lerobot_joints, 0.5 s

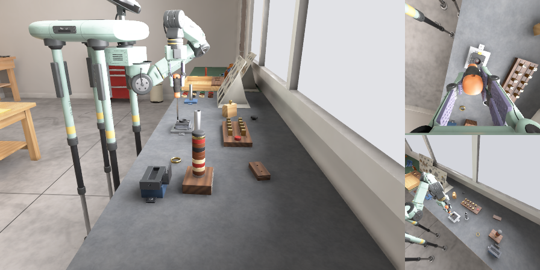R joints -35 117 55 117 -131 -104 -34, 491 -188 217, 0 0 -100, 88 48 0, 31. Torso joints 600. Base. Camera 877 -1285 417, -22 91 -36, 97 24 0
{"j1.pos": -35.2, "j2.pos": 117.1, "j3.pos": 55.3, "j4.pos": 116.7, "j5.pos": -130.8, "j6.pos": -104.4, "j7.pos": -33.9, "grip.pos": 26, "t1.pos": 600.3, "forward.pos": 0.0, "left.pos": 0.0, "turn_left.pos": 0.0}

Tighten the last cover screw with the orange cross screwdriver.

{"j1.pos": -36.6, "j2.pos": 118.0, "j3.pos": 55.5, "j4.pos": 116.8, "j5.pos": -131.5, "j6.pos": -103.6, "j7.pos": -97.7, "grip.pos": 18, "t1.pos": 600.1, "forward.pos": 0.0, "left.pos": -0.1, "turn_left.pos": 0.0}
